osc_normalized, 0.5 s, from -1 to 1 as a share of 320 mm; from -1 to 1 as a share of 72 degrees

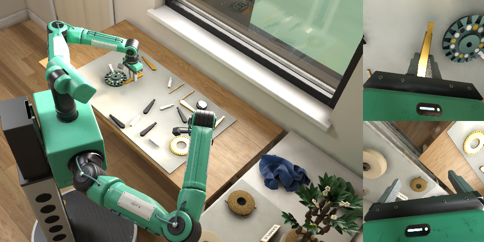R 478 -281 1111, 1 1 -100, 22 98 1, 110. L 456 485 852, 0 0 -100, -37 93 -1, 20. Base. Camera 13 -1039 2317, 29 59 -75, 92 -38 6

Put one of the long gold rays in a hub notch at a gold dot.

[0.000, 0.001, 0.000, 0.000, 0.000, 0.000, -1.00, 0.084, 0.331, -0.037, 0.001, -0.002, 0.010, 0.81, 0.000, 0.000, 0.000]
